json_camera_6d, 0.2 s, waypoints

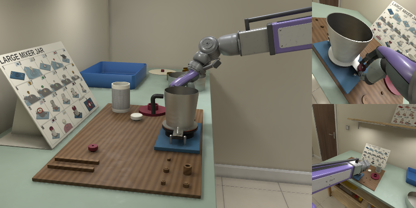R 88 19 1058, 4 99 12, -97 7 -23, 19, tips 13 30 121, 25 65 123, 5 63 122, -8 30 72, -16 30 62. Base. Camera 406, 2 -95 -30
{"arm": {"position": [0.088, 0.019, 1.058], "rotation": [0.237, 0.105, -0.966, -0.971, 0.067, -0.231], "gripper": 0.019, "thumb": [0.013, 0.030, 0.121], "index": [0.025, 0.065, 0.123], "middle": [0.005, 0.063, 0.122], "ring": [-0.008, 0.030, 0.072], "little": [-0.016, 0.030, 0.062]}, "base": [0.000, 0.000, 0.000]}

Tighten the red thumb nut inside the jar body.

{"arm": {"position": [0.088, 0.018, 1.057], "rotation": [-0.185, 0.101, -0.978, -0.982, -0.065, 0.179], "gripper": 0.004, "thumb": [0.017, 0.047, 0.115], "index": [0.023, 0.054, 0.120], "middle": [0.006, 0.058, 0.119], "ring": [-0.008, 0.029, 0.069], "little": [-0.016, 0.030, 0.060]}, "base": [0.000, 0.000, 0.000]}
